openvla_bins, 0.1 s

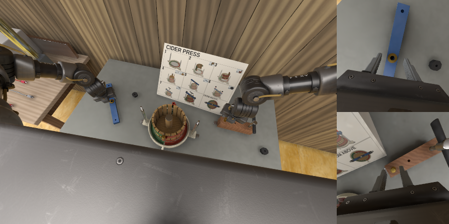R 320 28 694, 16 21 96, 85 47 -24, 35. L -366 -82 811, -11 16 98, 94 -30 15, 60. Base. Camera 1497, 0 -46 -89

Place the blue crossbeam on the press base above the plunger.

128 130 132 128 128 128 82 128 128 128 128 128 128 139 128 128 128
